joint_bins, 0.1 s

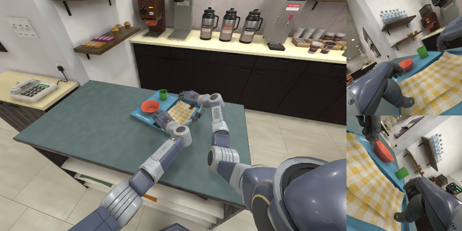R joints 18 46 11 45 51 -54 -89, 724 -319 39, 53 3 -85, 68 58 44, 71, tips 15 4 125, 21 90 126, 4 90 125, -12 91 122, -27 89 109. L joints -40 49 -25 40 -50 -68 97, 622 -152 41, 54 -1 -84, -79 -33 -51, 72, tips 15 -3 124, 21 -90 126, 4 -90 125, -13 -91 122, -28 -92 108. Torso joints 598. Base. Head -19 45. Camera 110 -28 612, 67 -23 -71, -33 -95 0

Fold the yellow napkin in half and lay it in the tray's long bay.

128 128 128 128 128 128 128 199 128 128 128 128 128 128 128 128 128 128 128 128 128 128 128 128 128 128 128 128 128 128 199 128 128 128 128 128 128 128 128 128 128 128 128 128 128 128 128 128 128 128 128 128
